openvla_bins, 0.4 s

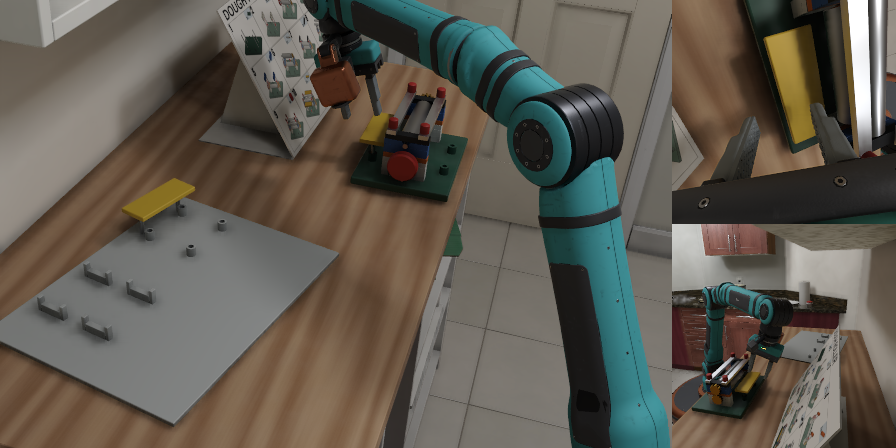R 46 -209 1610, 25 85 46, 92 -6 -38, 50. Camera 807, 6 -83 -55

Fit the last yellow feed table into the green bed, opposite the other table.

71 142 83 144 122 161 132
